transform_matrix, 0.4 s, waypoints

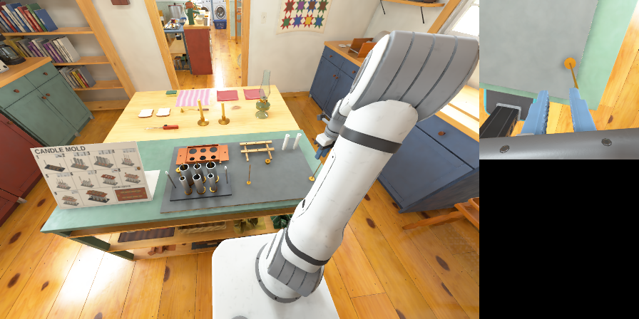R 440 -278 208, 0 1 -100, 29 -96 -1, 24. Base. Head -7 49. Camera 1 140 739, 65 -8 -75, -12 -99 0
matrix: 0.958 0.287 0.002 0.440 0.287 -0.958 0.007 -0.278 0.004 -0.006 -1.000 0.208; gripper: 0.024
base: 0.000 0.000 0.000
head: -0.122 0.855

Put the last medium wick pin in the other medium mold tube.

matrix: 0.958 0.286 0.001 0.442 0.286 -0.958 0.000 -0.304 0.001 0.000 -1.000 0.194
base: 0.000 0.000 0.001
head: -0.120 0.855
